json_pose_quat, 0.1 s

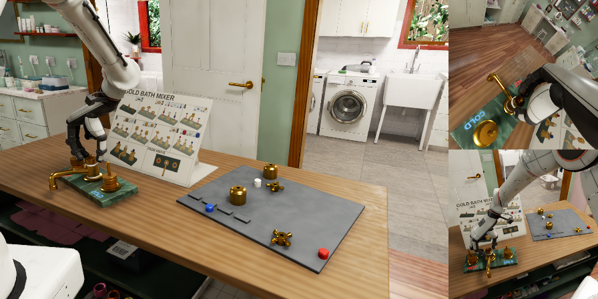R 627 108 105, 0 0 -100, 25 97 0, 42, tips 21 34 176, 33 98 178, 9 97 178, -14 57 94, -31 56 84. Base. Camera -191 -369 464, 93 6 -36, 8 -100 2
{"arm": {"position": [0.627, 0.108, 0.105], "rotation": [0.002, 0.128, 0.992, -0.001], "gripper": 0.042, "thumb": [0.021, 0.034, 0.176], "index": [0.033, 0.098, 0.178], "middle": [0.009, 0.097, 0.178], "ring": [-0.014, 0.057, 0.094], "little": [-0.031, 0.056, 0.084]}, "base": [0.000, 0.000, 0.000]}

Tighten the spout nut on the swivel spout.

{"arm": {"position": [0.626, 0.108, 0.102], "gripper": 0.035, "thumb": [0.021, 0.038, 0.176], "index": [0.033, 0.094, 0.178], "middle": [0.009, 0.092, 0.178], "little": [-0.030, 0.056, 0.085]}}
